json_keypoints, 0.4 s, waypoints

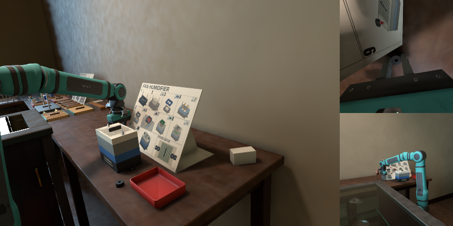R 583 271 16, 0 0 -100, -97 -26 0, 26. Camera 250 -765 407, 50 82 -27, 84 -54 -10
{"arm": {"points": [583.9, 271.1, 136.0, 605.7, 276.5, 15.9, 561.2, 264.7, 16.1]}}

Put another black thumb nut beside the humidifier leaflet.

{"arm": {"points": [584.1, 270.6, 134.6, 593.3, 272.9, 14.6, 574.0, 267.6, 14.7]}}
